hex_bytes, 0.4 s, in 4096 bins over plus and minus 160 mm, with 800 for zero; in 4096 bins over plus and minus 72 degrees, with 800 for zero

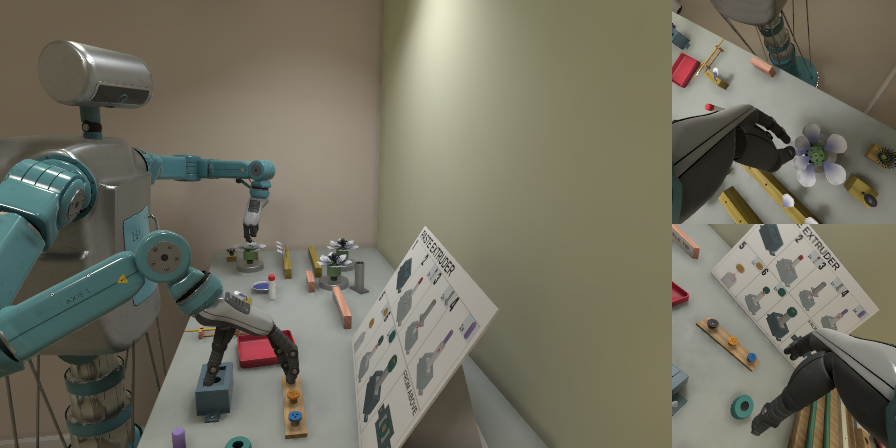R -126 364 574, 0 100 0, 99 0 17, 96, tips 15 -12 123, 21 106 124, 4 106 125. L -275 362 1409, -4 83 55, 15 -54 83, 0, tips 20 -49 121, 21 -73 125, 5 -35 77. Base. Camera 1356, 0 22 97, 100 -1 0

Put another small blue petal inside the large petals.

8008008008008008000008008008008008008008008008005BF9A98C97E466EB64FFF800800800800800800800800800800800800
